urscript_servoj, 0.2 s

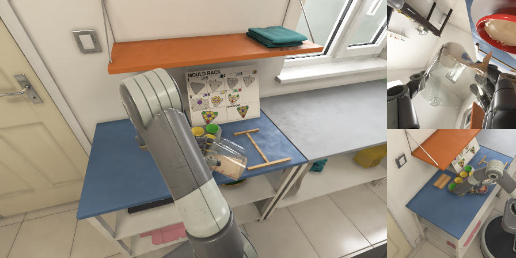R joints -9 34 -9 117 -92 131 -10, 339 -184 888, -70 -71 -7, 65 -59 -47, 106, tips 0 -64 176, 30 60 178, 0 66 178, -30 58 178. Torso joints 543. Base. Head -31 42. Camera 12 113 1419, 63 -38 -67, -52 -86 0
servoj([-0.1559, 0.5874, -0.1491, 2.0466, -1.6131, 2.2915, -0.1734])
rq_move(77)
set_thumb([0.000, -0.064, 0.176])
set_index([0.030, 0.060, 0.178])
set_middle([0.000, 0.066, 0.178])
set_ring([-0.030, 0.058, 0.178])
set_torso([0.543])
set_base([0.000, 0.000, 0.0000])
set_head([-0.5420, 0.7369])

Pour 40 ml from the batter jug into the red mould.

servoj([-0.1577, 0.5888, -0.1509, 2.0469, -1.6162, 2.2952, -0.1761])
rq_move(102)
set_thumb([0.000, -0.033, 0.174])
set_index([0.030, 0.040, 0.177])
set_middle([0.000, 0.046, 0.178])
set_ring([-0.030, 0.039, 0.177])
set_base([0.000, 0.000, -0.0004])
set_head([-0.5402, 0.7369])
